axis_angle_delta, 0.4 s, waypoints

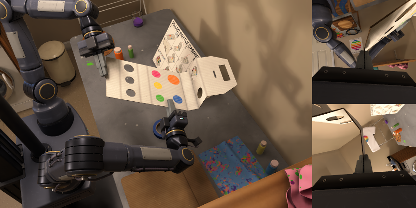R 511 -156 452, 26 96 -1, -45 12 -88, 1. L 327 -30 579, -8 -83 -56, 94 -25 24, 1. Base. Camera 298 -717 1250, 17 58 -80, 93 -37 -8

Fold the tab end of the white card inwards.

right position: -0.1 -0.4 -0.4; rotation: -0.24 -0.97 -0.02 18.2; gripper: 0.0
left position: -1.2 0.3 -7.3; rotation: 0.27 0.96 -0.03 26.1; gripper: 0.0
